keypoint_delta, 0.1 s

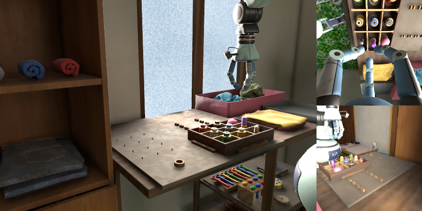R 309 144 925, 0 100 1, -6 -1 100, 25, tips 0 -20 146, 17 10 147, -18 10 146. Base. Camera 366, 0 23 97, 100 2 0

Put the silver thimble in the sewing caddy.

R498498500498500501498500501t500500500i500500500m500500500
